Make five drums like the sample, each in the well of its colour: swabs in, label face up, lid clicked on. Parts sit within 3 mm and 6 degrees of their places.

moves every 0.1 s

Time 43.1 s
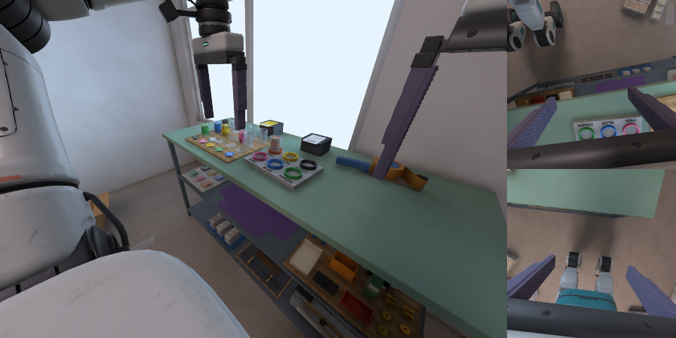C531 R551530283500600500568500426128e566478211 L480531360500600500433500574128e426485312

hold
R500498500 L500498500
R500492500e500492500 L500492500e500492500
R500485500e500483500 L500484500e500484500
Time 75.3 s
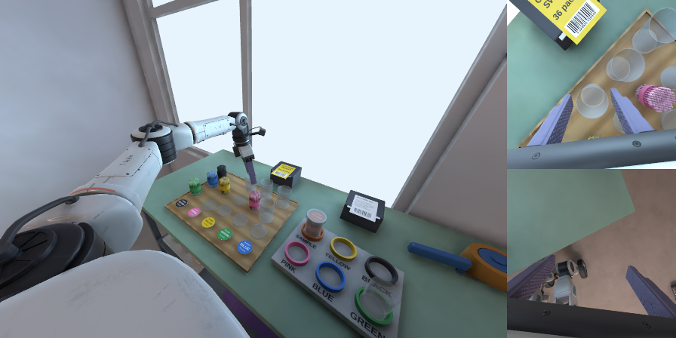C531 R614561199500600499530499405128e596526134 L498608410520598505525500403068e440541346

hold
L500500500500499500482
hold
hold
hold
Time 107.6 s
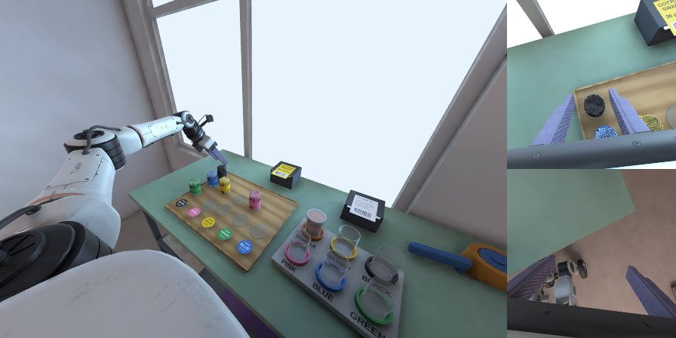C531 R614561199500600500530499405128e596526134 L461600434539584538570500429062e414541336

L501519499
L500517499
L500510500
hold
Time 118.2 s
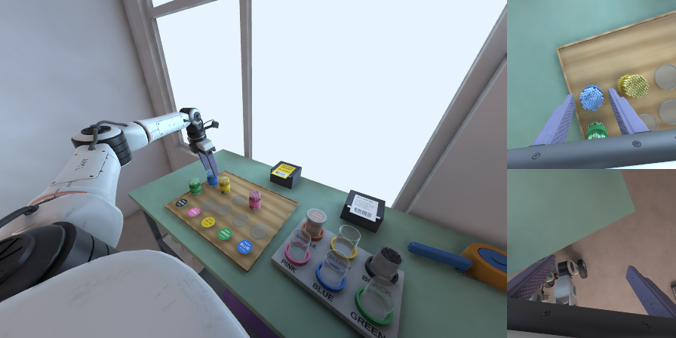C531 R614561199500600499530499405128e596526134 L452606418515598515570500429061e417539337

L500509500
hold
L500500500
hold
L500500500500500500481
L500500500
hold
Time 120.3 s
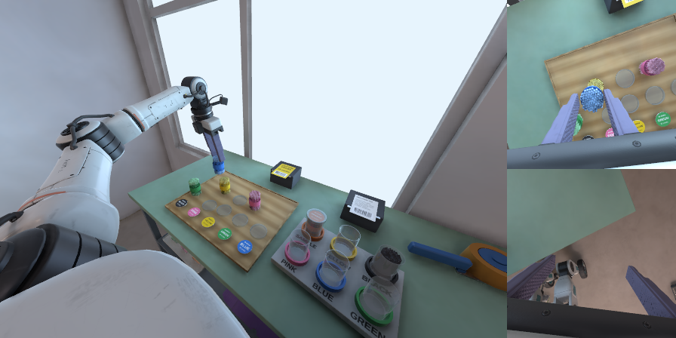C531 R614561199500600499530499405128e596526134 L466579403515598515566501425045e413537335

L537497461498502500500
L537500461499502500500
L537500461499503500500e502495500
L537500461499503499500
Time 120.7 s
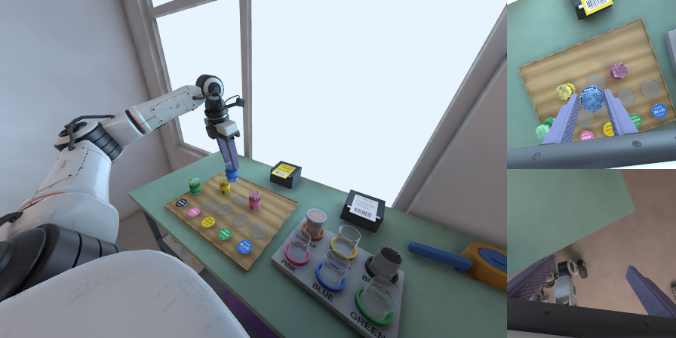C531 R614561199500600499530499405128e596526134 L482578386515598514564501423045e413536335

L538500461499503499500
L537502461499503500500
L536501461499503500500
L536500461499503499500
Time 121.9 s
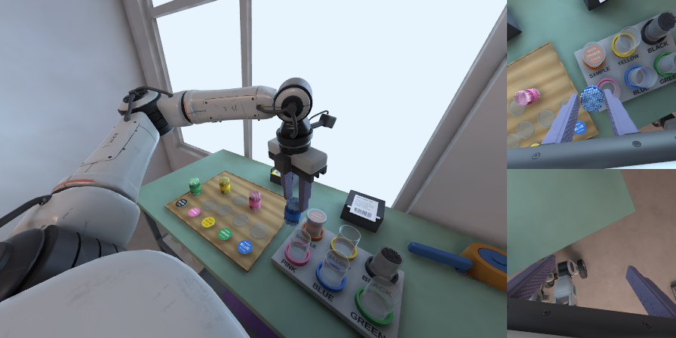C531 R614561199500600499530499405128e596526134 L530579334517598512554501416045e446522344

L537500461500503499500
L536500462499502499500
L534500463499502500500
L529500469500502499500
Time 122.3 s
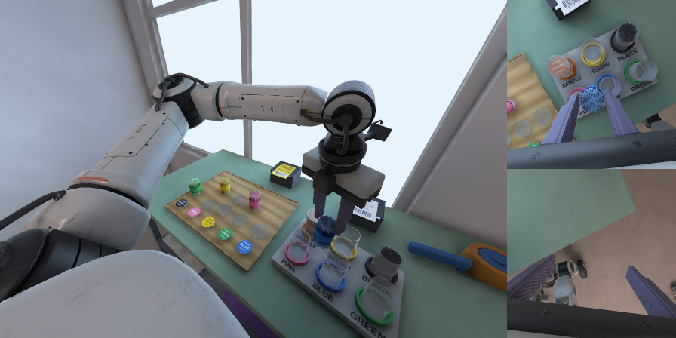C531 R614561199500600499530499405128e596526134 L545579317517598511551501414045e466516341

L522500476500502499500
L512500488
L504500497
hold
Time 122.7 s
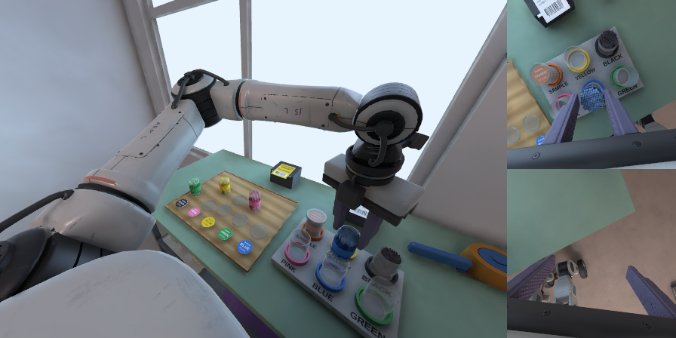C531 R614561199500600499530499405128e596526134 L552579311518598510550500413045e473515339

hold
hold
hold
L499508500
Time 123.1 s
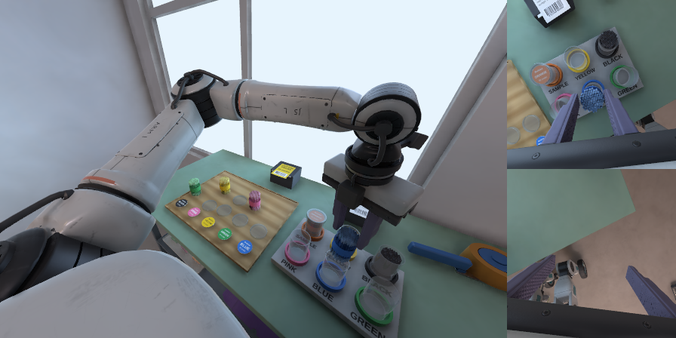C531 R614561199500600499530499405128e596526134 L552579311518598510550500413045e473515339

L499516500
L500522500
L500526500
L500528500e501509503
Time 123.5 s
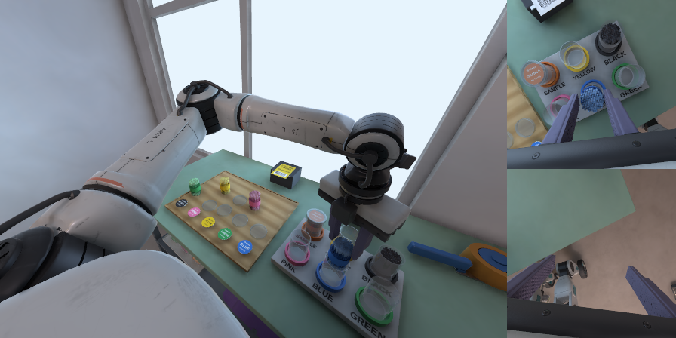C531 R614561199500600500530499405128e596526134 L551590311518598510550500413045e474519341

L500529500
L500525499
L500520499500500500510
L500510500500500500509
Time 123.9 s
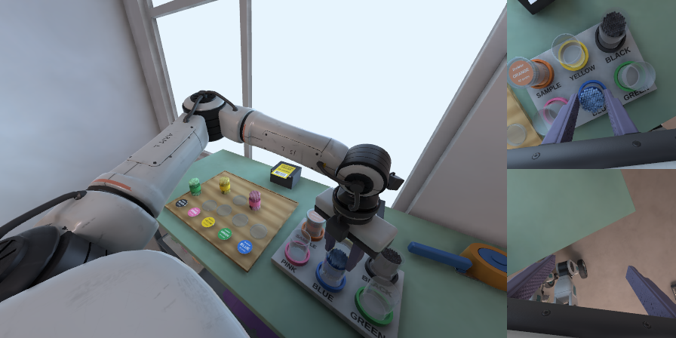C531 R614561199500600499530499405128e596526134 L551600311518598510550500413045e475523342

L500503500
L500500501
hold
L500500500
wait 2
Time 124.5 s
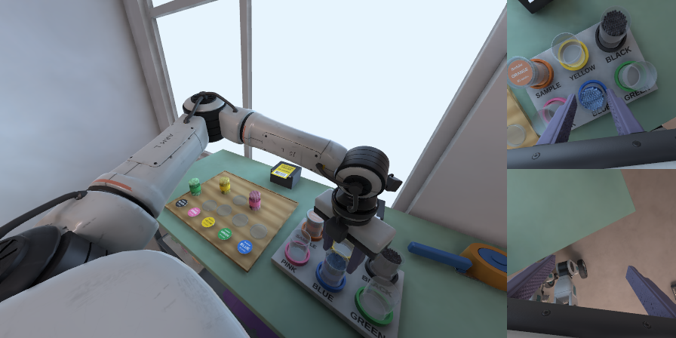C531 R614561199500600499530499405128e596526134 L551600311518598510550500413054e475524342

L494492507500500500507
L486486515
L476487526499500501500
L468493535498500502500
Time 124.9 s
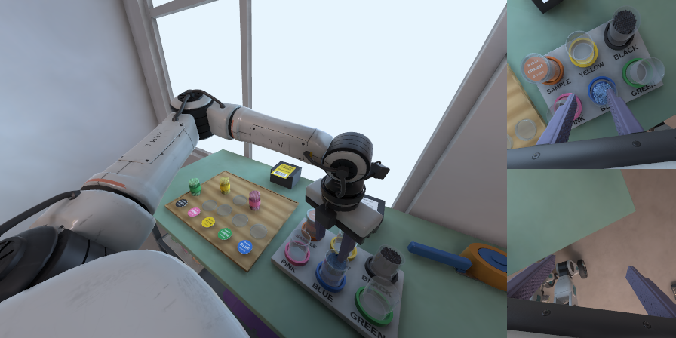C531 R614561199500600500530500405128e596526134 L546596317517598510550500413054e467523344

L464496539498500503500
L463498539e455506502
L464499539499500502500e458505499
L463500539499500503500
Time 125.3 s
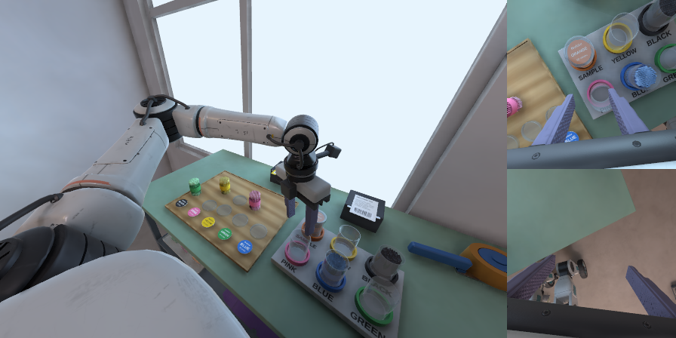C531 R614561199500600500530500405128e596526134 L530594334515599507549499413061e446526345

L463501539499500503500
L464501539499500503500
L464501539500500503500
L465500539500500503500
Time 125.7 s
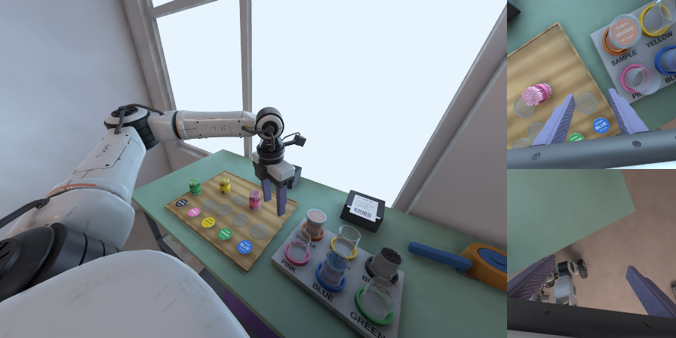C531 R614561199500600500530500405128e596526134 L514595352511599506549499413061e432531343

L465500540499500503500
L465500540499500503500
L465501540499500502500
L465501539499500502500e489500495
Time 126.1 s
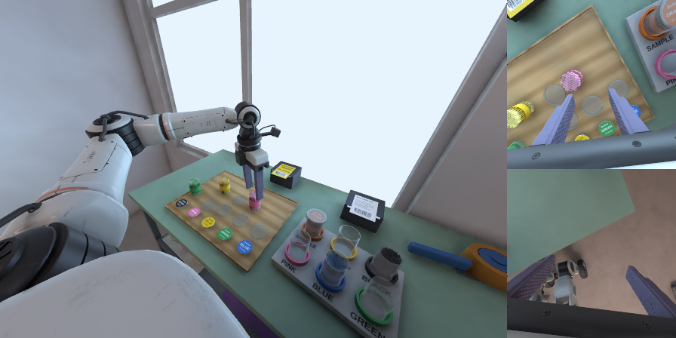C531 R614561199500600500530500405128e596526134 L499595369508600503549499413061e424535340

L465500539500500503500e493501497
L466499540500500503500e496501498
L464502540499500503500
L465502540
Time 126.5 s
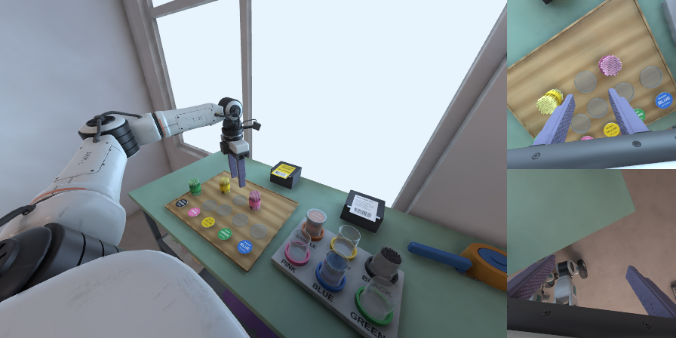C531 R614561199500600500530500405128e596526134 L483595387504600501549499413061e422535339

L466504539500500502500
L467506537500500503500
L474510530500500503500
L483512520500500502500
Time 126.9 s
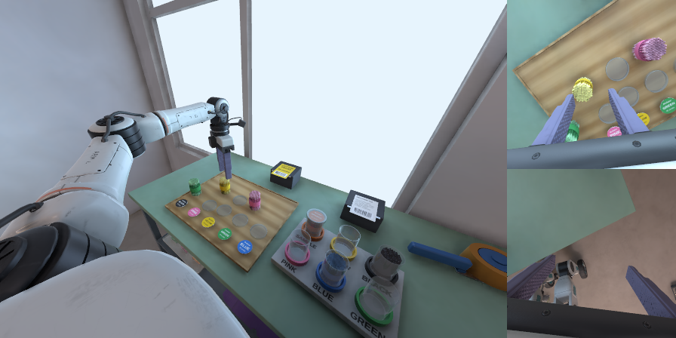C531 R614561199500600500530500405128e596526134 L469598402501600500549499413061e425535341

L492509510
hold
hold
hold
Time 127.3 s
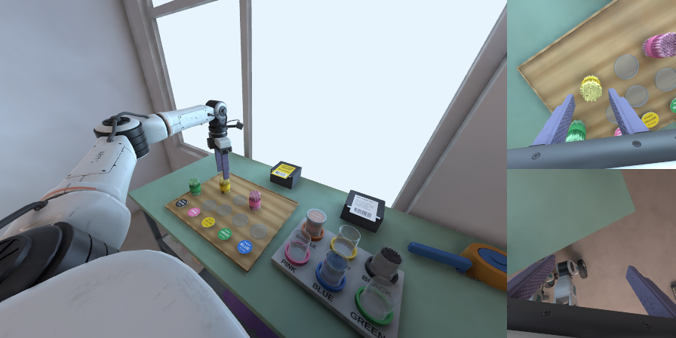C531 R614561199500600500530500405128e596526134 L467600405500600500549500413061e427536342

L500509501
L501517501
L501519501
L501516500
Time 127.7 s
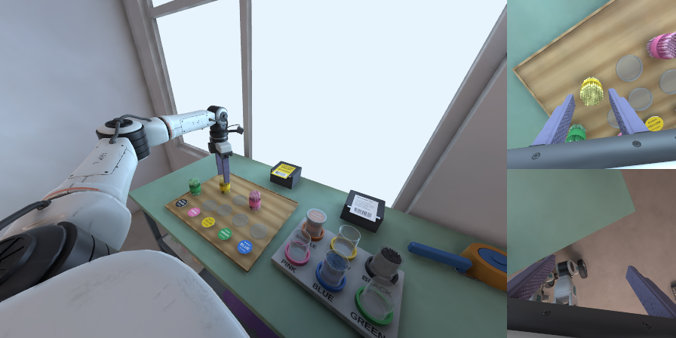C531 R614561199500600499530499405128e596526134 L467606405500600500549500413061e427537342

L500510500
hold
hold
hold
L500500500500500501481
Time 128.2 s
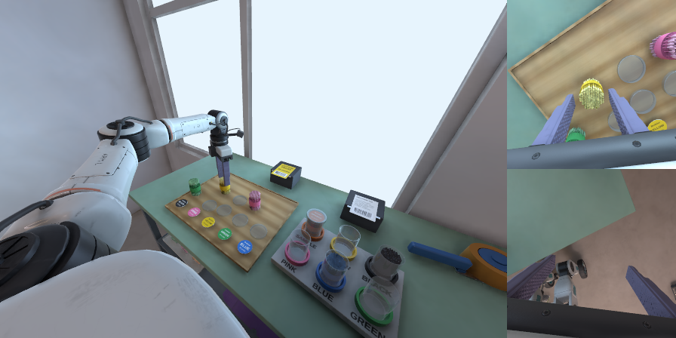C531 R614561199500600499530499405128e596526134 L467608405500600500549500413061e427538342

hold
L501500500500500500500
L500500500
hold
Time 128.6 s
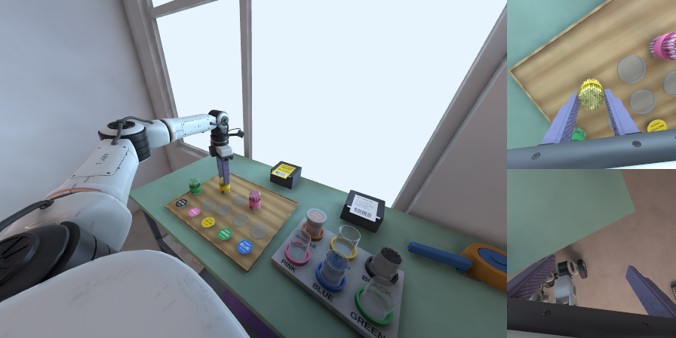C531 R614561199500600499530499405128e596526134 L468608405500600500549500413046e427538342

hold
hold
hold
L500486500
L502471499
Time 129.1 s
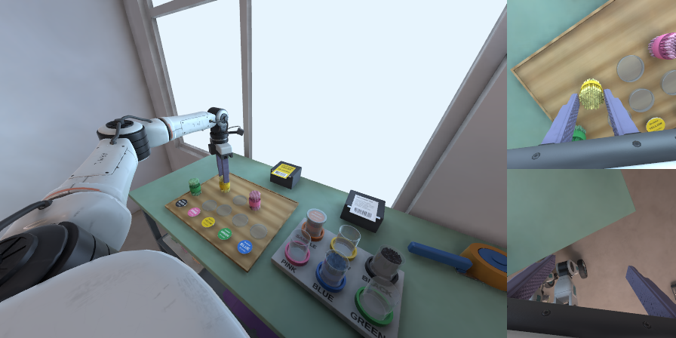C531 R614561199500600499530499405128e596526134 L468604405500600500549500413046e427537342

L507459495e502486499
L512454491
L521456485
L529463478
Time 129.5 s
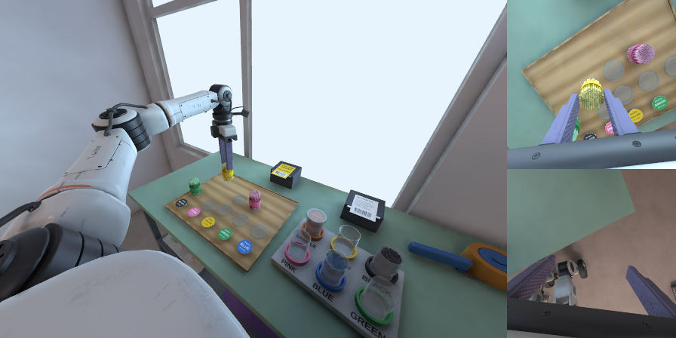C531 R614561199500600499530499405128e596526134 L475585400500600501549501413046e428531342

L536474473
L541484470
L543492469
L543497468e515492503
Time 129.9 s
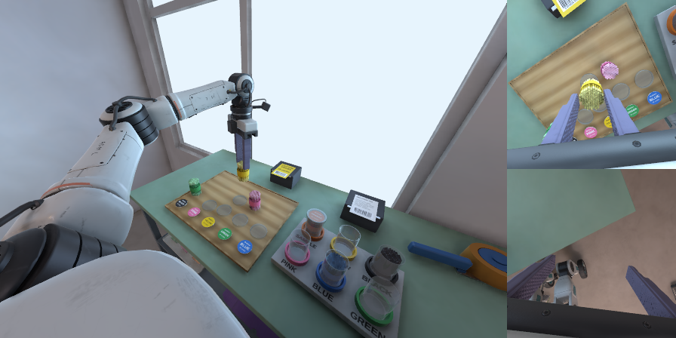C531 R614561199500600499530499405128e596526134 L492579387499600501549501413046e433528342

L543499468e517492503
L544499468e520493503
L544501467e522493503
L543501468
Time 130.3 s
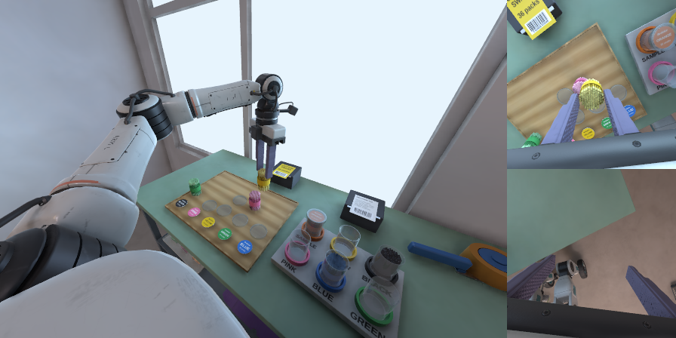C531 R614561199500600499530499405128e596526134 L511579372499600500549501413046e442525344

L543500468
L543499468
L544500468
L544500468
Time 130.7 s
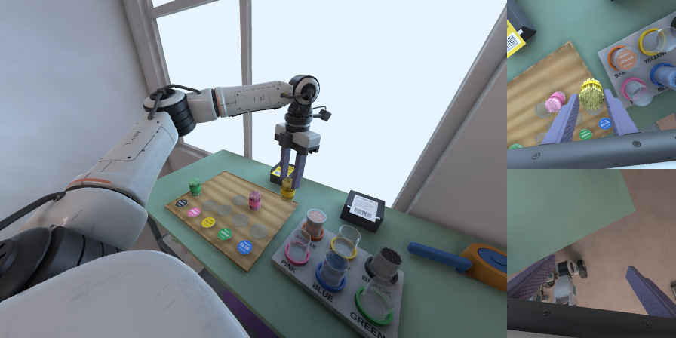C531 R614561199500600499530499405128e596526134 L530579358499600500549501413046e455522344

L544500468
L543500468e537491492
L543500468
L543499468
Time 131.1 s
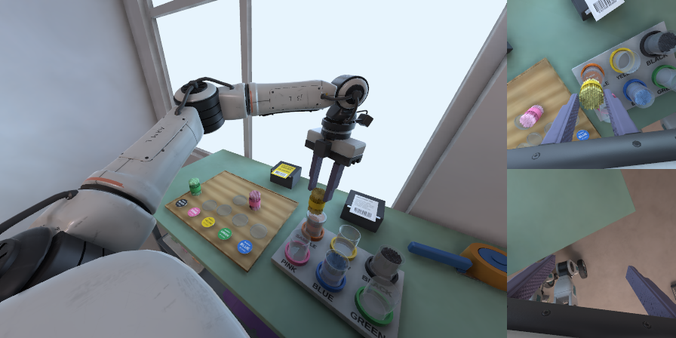C531 R614561199500600499530499405128e596526134 L549579344499600500549500413046e473519341

L543500468
L542500469
L535500474
L526500481
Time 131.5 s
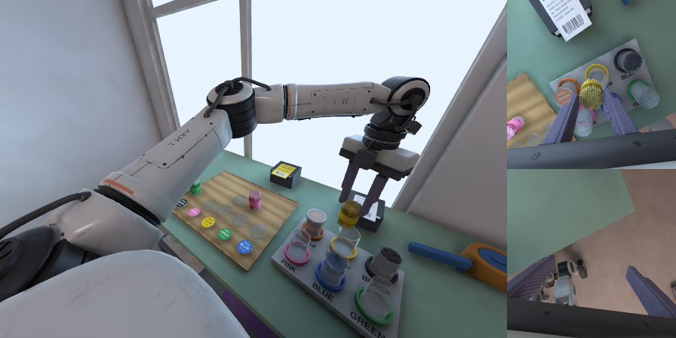C531 R614561199500600499530499405128e596526134 L565579331499600500549501413046e490518334

L514500490
L505500497
hold
hold
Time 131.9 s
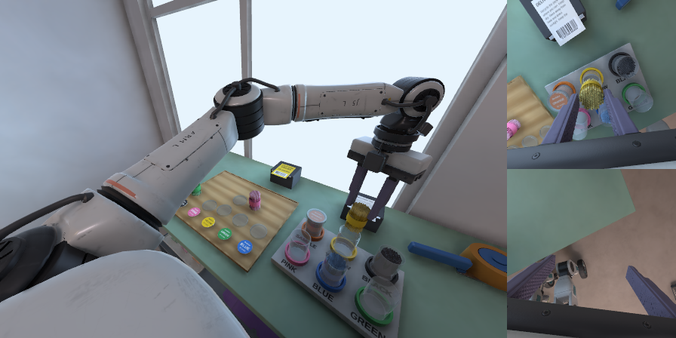C531 R614561199500600499530499405128e596526134 L568579330500600500549500413046e493518332

L499508500
L499517500
L499523501
L500526501
